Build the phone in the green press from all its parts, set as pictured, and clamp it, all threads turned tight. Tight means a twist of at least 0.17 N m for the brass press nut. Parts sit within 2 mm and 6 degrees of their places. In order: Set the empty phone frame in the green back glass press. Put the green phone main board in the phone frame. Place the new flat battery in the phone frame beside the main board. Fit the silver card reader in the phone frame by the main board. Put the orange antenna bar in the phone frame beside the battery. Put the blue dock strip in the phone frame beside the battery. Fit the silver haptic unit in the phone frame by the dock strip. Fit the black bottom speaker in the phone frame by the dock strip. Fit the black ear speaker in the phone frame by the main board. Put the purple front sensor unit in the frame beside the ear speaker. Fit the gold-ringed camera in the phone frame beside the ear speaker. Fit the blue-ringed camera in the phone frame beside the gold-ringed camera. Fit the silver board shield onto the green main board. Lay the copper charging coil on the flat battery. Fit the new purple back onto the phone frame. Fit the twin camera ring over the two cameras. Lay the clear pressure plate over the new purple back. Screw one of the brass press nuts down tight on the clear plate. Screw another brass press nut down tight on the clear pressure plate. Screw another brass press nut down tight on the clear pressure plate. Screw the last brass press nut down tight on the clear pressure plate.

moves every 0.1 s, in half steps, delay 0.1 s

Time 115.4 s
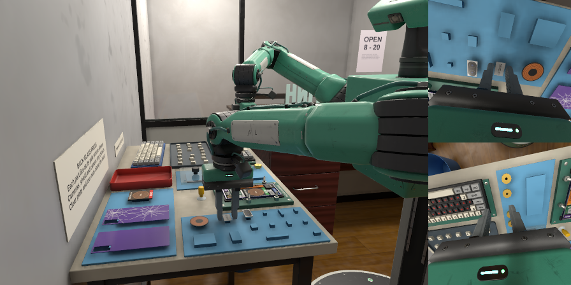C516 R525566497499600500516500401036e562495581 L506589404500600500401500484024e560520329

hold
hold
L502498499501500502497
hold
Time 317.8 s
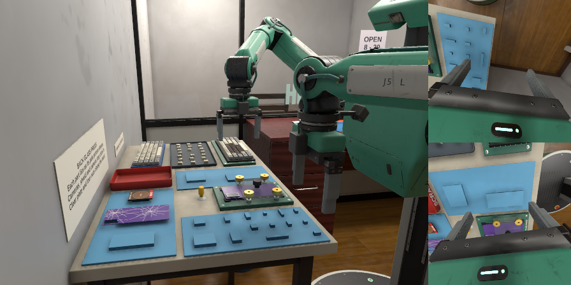C516 R518560476499600500597501524110e556475555 L545561374499600500516501401110e602507301

hold
hold
hold
hold
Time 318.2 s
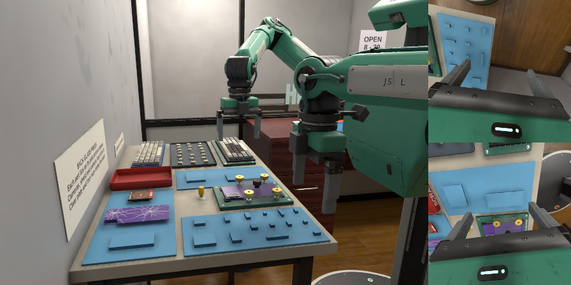C516 R518560476499600500597501524110e556475555 L545561374499600500516501401110e602507301

hold
hold
hold
hold
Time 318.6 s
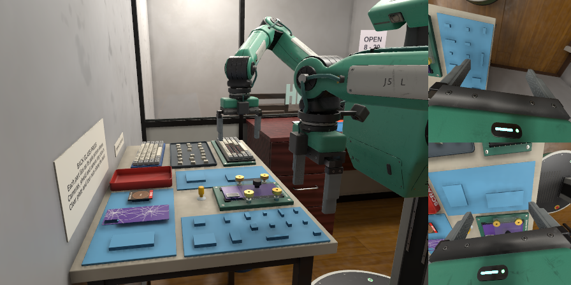C516 R518560476499600500597501524110e556475555 L545561374499600500516501401110e602507301

done
